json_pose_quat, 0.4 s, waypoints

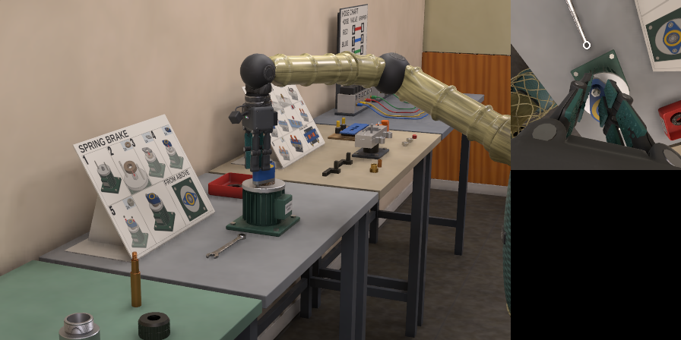R 797 -110 179, 0 0 -100, 57 -82 0, 22. Camera 414 1890 680, 18 -95 -25, -98 -19 0
{"arm": {"position": [0.797, -0.110, 0.179], "rotation": [0.000, -0.955, -0.297, -0.002], "gripper": 0.022}}

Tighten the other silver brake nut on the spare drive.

{"arm": {"rotation": [0.000, -0.956, -0.292, -0.001], "gripper": 0.002}}
